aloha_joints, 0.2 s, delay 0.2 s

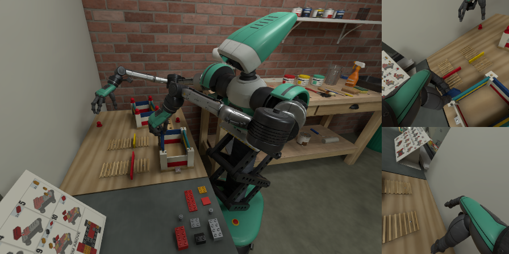R joints 63 65 -30 75 89 -66 -28, 621 -451 952, 16 7 -98, 90 41 17, 96, tips 15 -12 123, 23 102 126, 6 106 125, -10 40 66, -21 39 60. L joints 113 24 -91 106 81 -69 65, 466 -81 963, -21 -11 -97, -91 40 15, 3, tips 15 -37 125, 23 -53 126, 6 -56 125, -10 -43 56, -22 -42 51. Torso joints 186. Base. Camera 721 526 1385, -48 -71 -52, -84 54 3
[1.970, 0.425, -1.580, 1.843, 1.411, -1.205, 1.142, 0.03, 0.015, -0.037, 0.125, 0.023, -0.053, 0.126, 0.006, -0.056, 0.125, -0.010, -0.043, 0.056, -0.022, -0.042, 0.051, 1.100, 1.137, -0.523, 1.302, 1.553, -1.151, -0.490, 1.00, 0.015, -0.012, 0.123, 0.023, 0.102, 0.126, 0.006, 0.106, 0.125, -0.010, 0.040, 0.066, -0.021, 0.039, 0.060, 0.186, 0.000, 0.000, 0.000]

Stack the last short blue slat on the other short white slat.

[1.900, 0.581, -1.569, 1.988, 1.452, -1.002, 0.618, 0.00, 0.020, -0.055, 0.119, 0.020, -0.041, 0.120, 0.006, -0.050, 0.123, -0.011, -0.042, 0.056, -0.022, -0.042, 0.051, 1.100, 1.138, -0.523, 1.303, 1.552, -1.151, -0.489, 1.00, 0.015, -0.011, 0.123, 0.024, 0.106, 0.124, 0.006, 0.107, 0.125, -0.010, 0.040, 0.066, -0.021, 0.039, 0.060, 0.186, 0.000, 0.000, 0.000]
